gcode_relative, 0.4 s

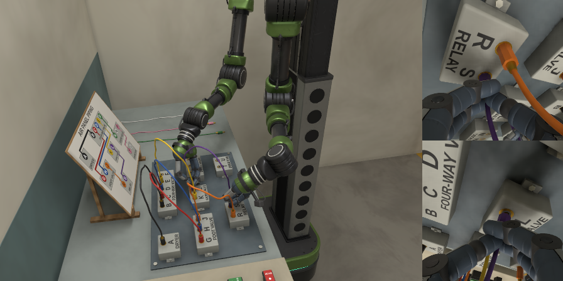R 424 279 80, -1 53 -85, -90 -38 -23, 0, tips 0 1 139, 12 -1 143, -12 10 148. L 305 405 77, 35 -37 -86, 92 33 23, 0, tips 0 1 142, 12 -1 144, -12 -12 148. Base. Camera 491 1173 822, -14 -83 -54, -98 21 -6

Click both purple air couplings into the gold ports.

T1 G91 G1 X-2.3 Y3.5 Z13.8
